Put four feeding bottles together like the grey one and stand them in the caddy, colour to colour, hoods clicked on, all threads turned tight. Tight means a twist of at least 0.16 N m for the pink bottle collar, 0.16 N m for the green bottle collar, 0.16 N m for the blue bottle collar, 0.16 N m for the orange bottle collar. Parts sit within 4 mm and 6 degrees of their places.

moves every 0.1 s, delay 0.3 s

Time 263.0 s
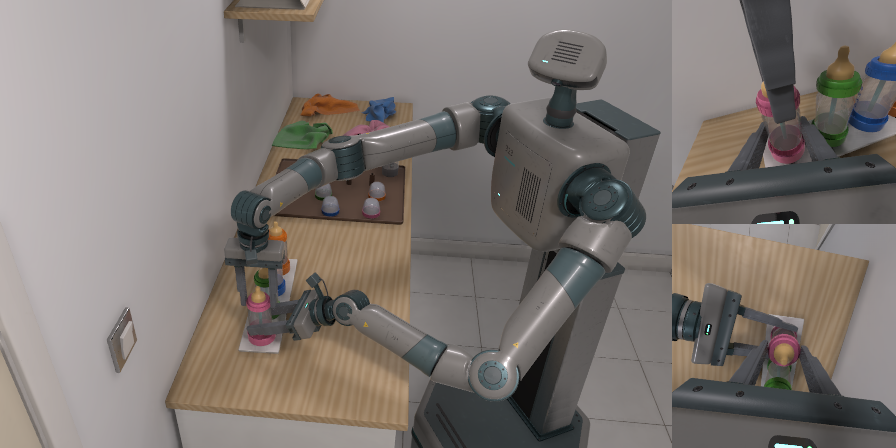C534 R458747531500600500400500504068e509684600 L454763532413542526529500596058e587743475

hold
R501499501500493500500
R501499501500499500486
R501499501500500500500
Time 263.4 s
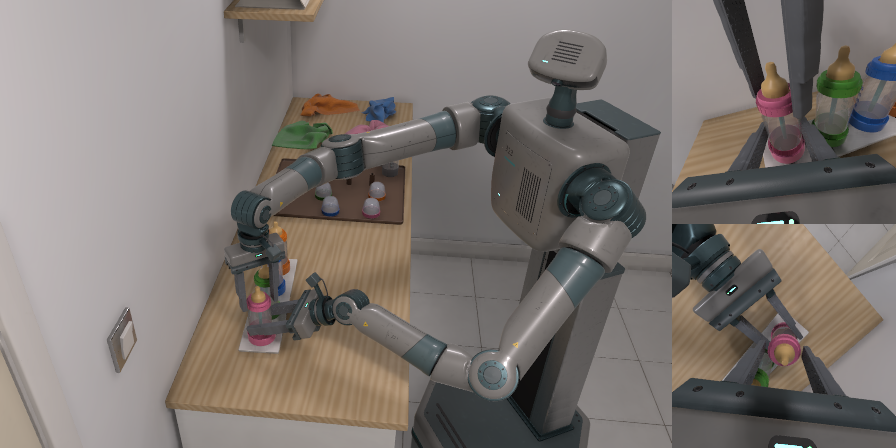C534 R458747531500600500415500448068e509683601 L454763532413542526528500596058e587743475

hold
hold
R501499501500501500500
R501499501500507500497
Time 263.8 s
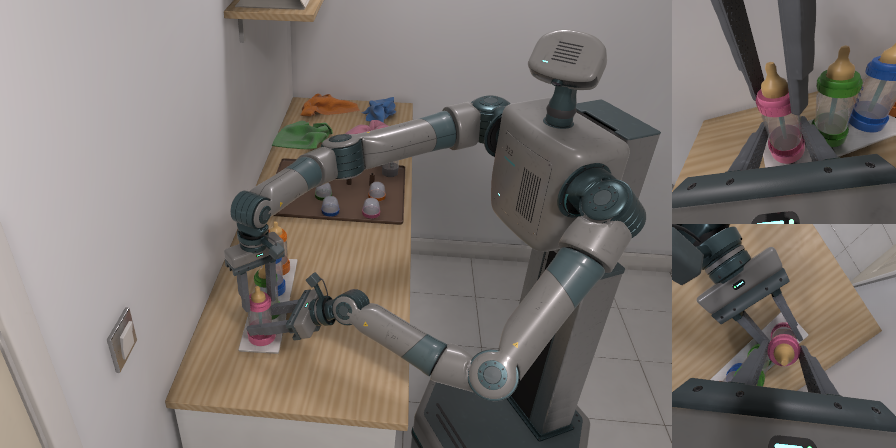C534 R458747531500600500418500443056e509683600 L454763532413542526528500596058e587743475

R501499501500514500500
R501499502500520500500
R502499502500521500500
R502499502500515500500
hold
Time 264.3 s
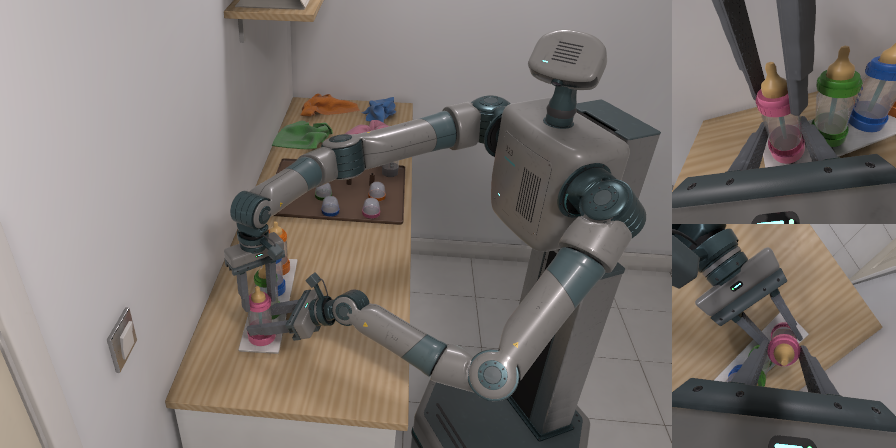C534 R458747531500600501415500448057e509683600 L454763532413542526529500596058e587743475

R501499501
hold
hold
hold
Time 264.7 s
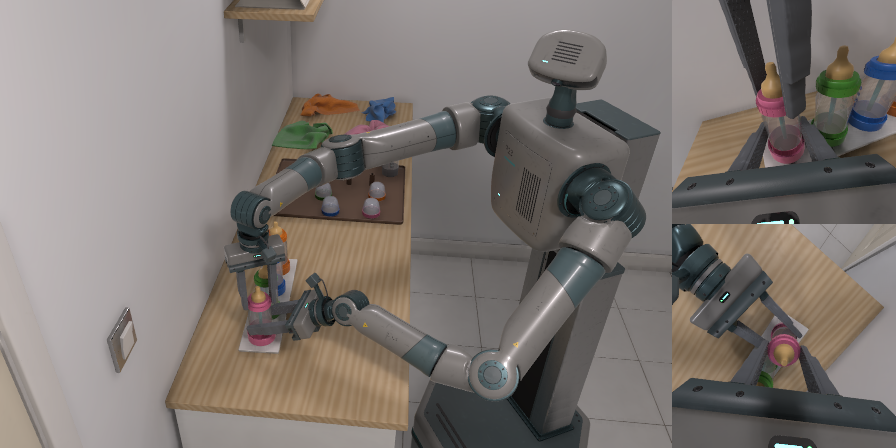C534 R458747531500600500407500463057e509683600 L454763533414542527530500595058e587742474

R501499501500502500515 L501500500500499500519
hold
hold
hold
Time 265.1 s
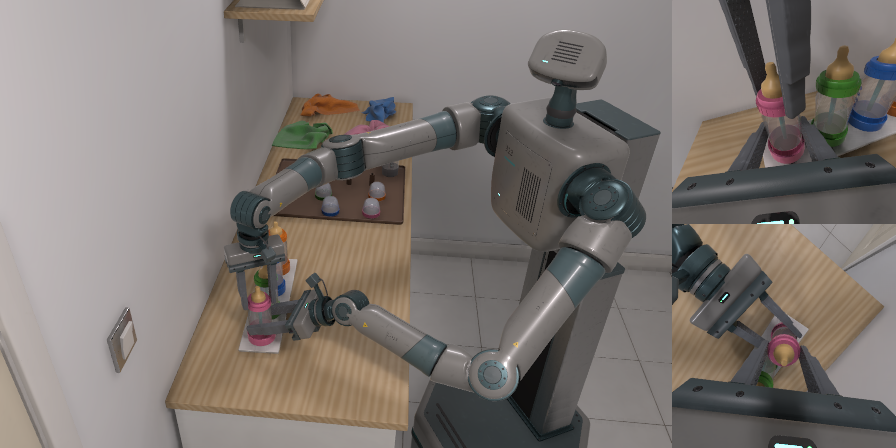C534 R458747531500600501407500464057e509683600 L454763533414542527530500595058e587742474

hold
hold
R502499502
hold
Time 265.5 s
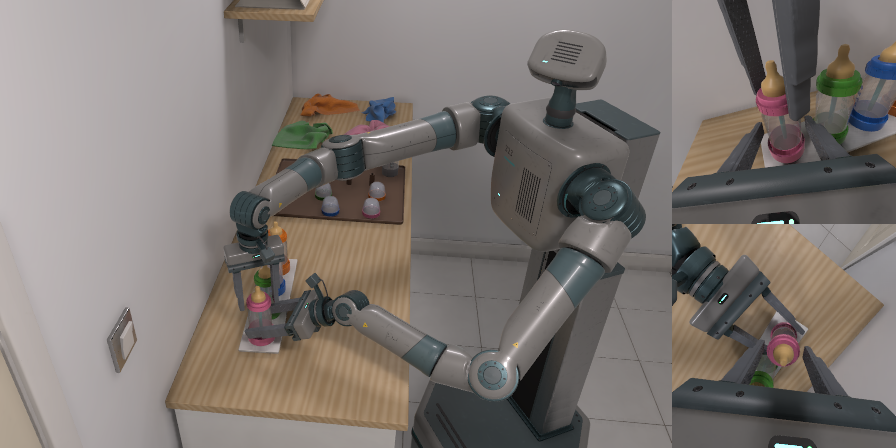C534 R458747531500600501406500465072e509683599 L454763533413542526529500596077e587743475

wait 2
R502489501 L502499500
R502477501 L503499500
R502455503 L506498499
R504441509 L509498498
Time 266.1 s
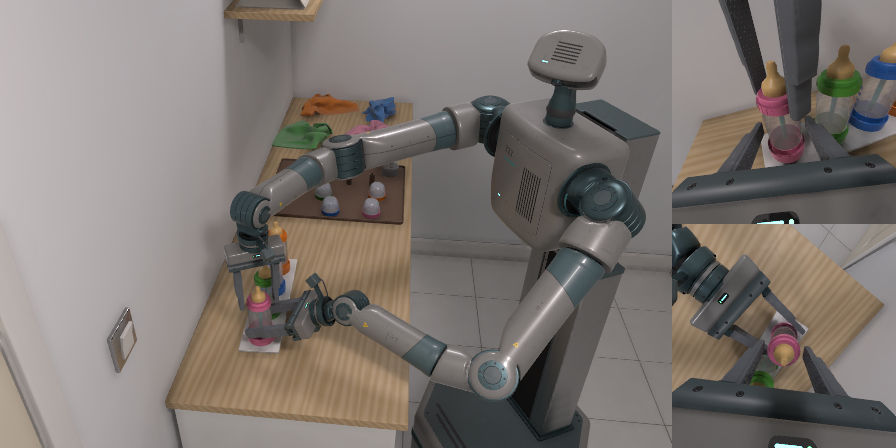C534 R458747531500600501406500465072e509683600 L454763533413542526529500596077e587743475

R509445525 L512498497
R514459543e484494550 L514499497
R517476560e481499572 L515499497e504502496
R520487572e484495584 L517499497e505502496
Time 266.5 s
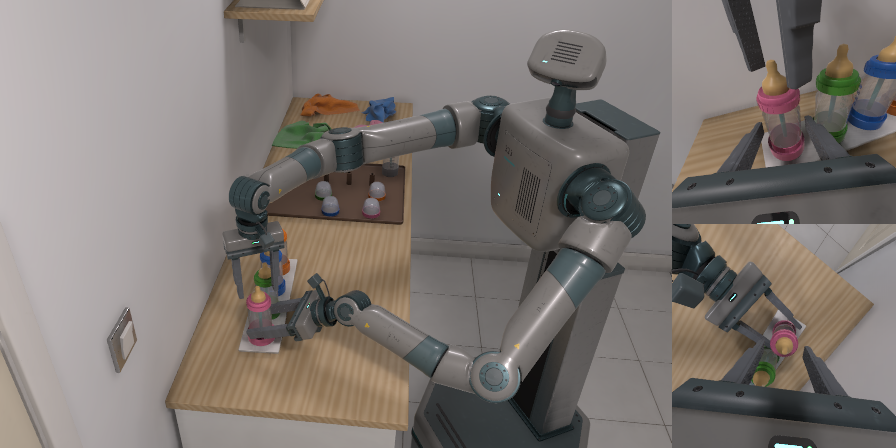C534 R458735532500600501406500465072e508677601 L456763532413542526529500596077e589743474

R523495579e489491591 L519499496e514504491
R526501581e496497590 L521499495e515505491
R527505581 L521499495e515504491
R526507581 L520499494e515503490
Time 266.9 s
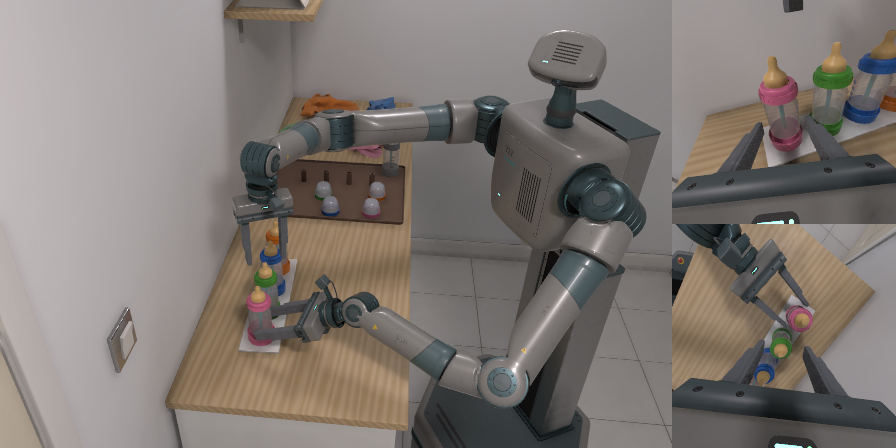C534 R463724549499600500406499465072e502674623 L460763531413543526529500596077e592745471

R525508581 L520500494e514503490
R525509581 L520499494e514503490
R525509581 L521499494e515503491
R526509581500500499500 L521499494e515502491
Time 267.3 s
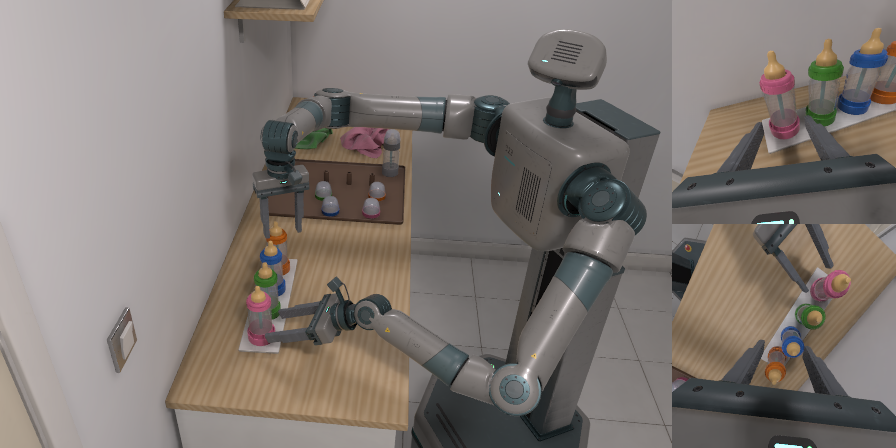C534 R471725577499600500406499465072e502673655 L467763529413543526529500596077e598746468

R526509581 L520499494e515501491
R525509581 L520499494e515501491
R525509580 L520499494e515501492
R525510579 L519499494e515501492
